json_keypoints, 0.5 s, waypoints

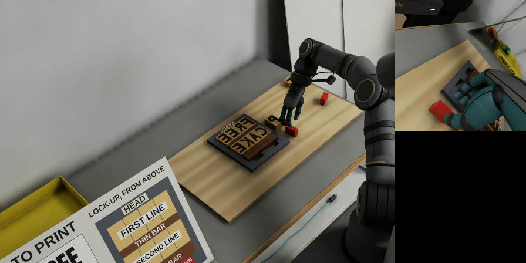R 474 -193 71, 0 0 -100, -7 100 0, 25, tips 13 20 104, 18 58 105, 3 58 105. Base. Camera -239 719 1082, 59 -45 -67, -67 -74 -9
{"arm": {"points": [474.0, -193.1, 191.5, 475.5, -215.6, 71.5, 472.4, -170.7, 71.5], "thumb": [12.9, 20.3, 104.2], "index": [17.7, 57.6, 105.3], "middle": [3.4, 58.1, 105.2]}, "base": [0.0, 0.0, 0.000]}

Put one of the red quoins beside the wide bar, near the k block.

{"arm": {"points": [474.5, -192.4, 168.8, 475.9, -214.9, 48.8, 472.7, -170.1, 48.8], "thumb": [13.0, 21.2, 104.2], "index": [17.7, 56.2, 105.4], "middle": [3.4, 56.5, 105.1]}}
